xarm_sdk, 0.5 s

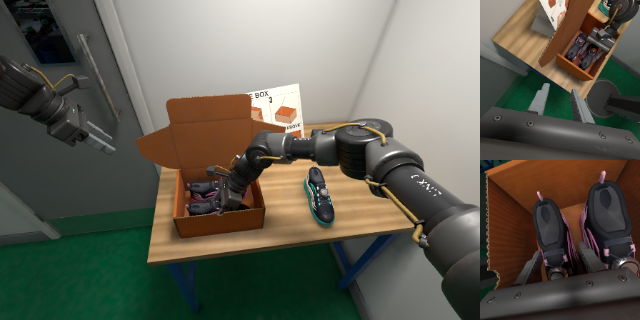R 569 -8 51, -4 53 -85, 100 -3 -7, 67. L 628 243 319, 16 -44 -88, -94 -34 0, 40. Base. Camera 131 -14 694, 71 -12 -70, -17 -99 0
right.set_servo_cartesian([568.7, -8.0, 50.7, -175.3, -32.0, 85.8])
right.set_gripper_position(518)
left.set_servo_cartesian([627.9, 242.9, 318.6, -179.9, -27.9, -70.1])
left.set_gripper_position(311)
base.move(0.0, 0.0, 0.0)

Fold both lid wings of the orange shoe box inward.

right.set_servo_cartesian([570.0, -18.2, 97.1, -175.3, -32.0, 85.7])
left.set_servo_cartesian([628.1, 242.8, 318.5, -179.9, -27.9, -70.1])
base.move(0.1, 0.0, 0.0)
